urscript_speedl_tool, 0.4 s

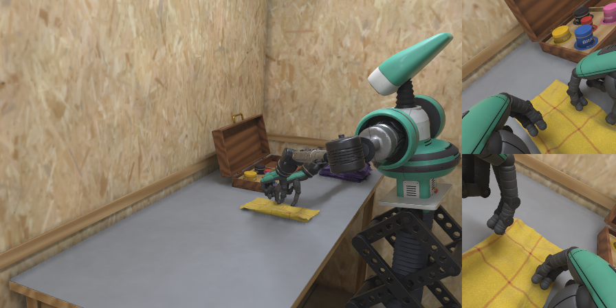R 232 672 1756, -14 96 -23, -94 -6 35, 39, tips 15 20 125, 23 74 126, 6 74 125, -10 40 66, -21 39 60. L 183 616 1662, 12 98 14, 68 2 -73, 37, tips 14 -21 125, 24 -73 125, 6 -73 125, -10 -40 66, -21 -40 59. Base. Camera 690, 1 26 96, 100 -2 0

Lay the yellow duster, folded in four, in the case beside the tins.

speedl(in_tool([0.013, 0.002, 0.003, 0.00, 0.00, 0.00]), a=5) # right
rq_move(149) # right
set_thumb([0.000, 0.000, 0.000]) # right
set_index([0.000, 0.000, 0.000]) # right
set_middle([0.000, 0.000, 0.000]) # right
set_ring([0.000, 0.000, 0.000]) # right
set_little([0.000, 0.000, 0.000]) # right
speedl(in_tool([0.000, 0.000, 0.000, 0.00, 0.00, 0.00]), a=5) # left
rq_move(156) # left
set_thumb([0.000, 0.000, 0.000]) # left
set_index([0.000, 0.000, 0.000]) # left
set_middle([0.000, 0.000, 0.000]) # left
set_ring([0.000, 0.000, 0.000]) # left
set_little([0.000, 0.000, 0.000]) # left
set_base([0.000, 0.000, 0.000])
